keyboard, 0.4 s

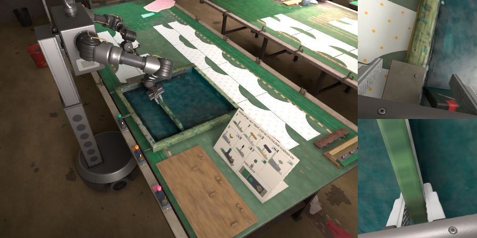R -143 1144 1352, 25 96 15, -83 29 -48, 22. L -272 1057 1667, 52 85 9, 48 -21 -85, 106. Base. Camera 1960, 0 70 71, 100 1 0

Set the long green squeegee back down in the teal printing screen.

R> a38 s20 x22
